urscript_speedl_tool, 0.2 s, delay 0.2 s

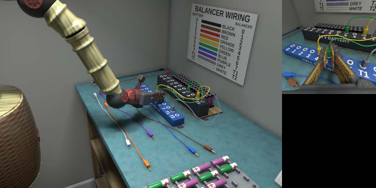R 85 510 988, 64 32 70, 74 -1 -67, 10. Base. Camera 576, 0 45 89, 100 0 0

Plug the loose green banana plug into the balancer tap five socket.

speedl(in_tool([0.000, 0.000, -0.002, 0.00, 0.00, 0.00]), a=5)
rq_move(206)
set_base([0.000, 0.000, 0.00])
